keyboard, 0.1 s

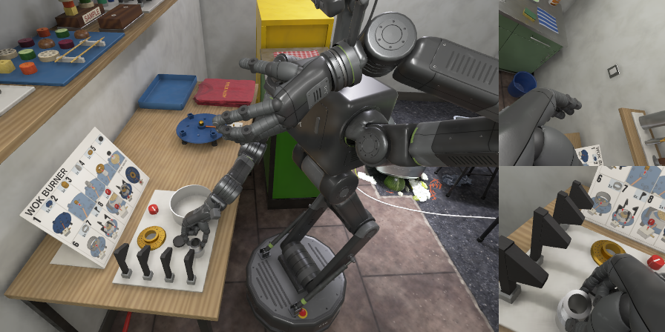R -183 839 544, -3 94 -34, -100 0 9, 17, tips 15 24 124, 15 69 125, 6 43 70, -10 40 62, -21 40 56. L -24 218 402, -92 16 37, 29 -37 88, 96, tips 15 12 123, 21 -106 124, 4 -106 125, -13 -107 122, -28 -104 102. Base. Camera 901, -1 68 74, 100 1 0

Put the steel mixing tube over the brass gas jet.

R> r12 e1 x15 middle 0 0 -2 ring 0 0 -2
